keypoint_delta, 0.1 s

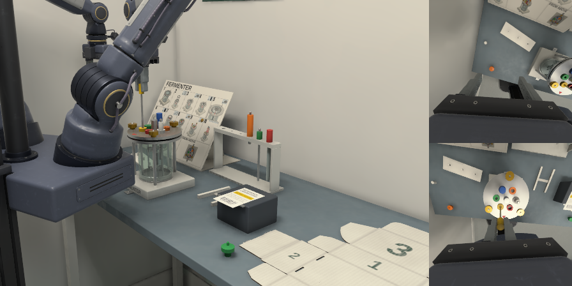R -220 211 1357, 0 100 -1, 78 0 -62, 14. L -399 218 1569, 0 100 0, 80 0 -60, 82. Base. Camera 1290, 0 27 96, 100 0 0

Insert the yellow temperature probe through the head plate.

R499506499512499492490499509 L500500500 B500500500
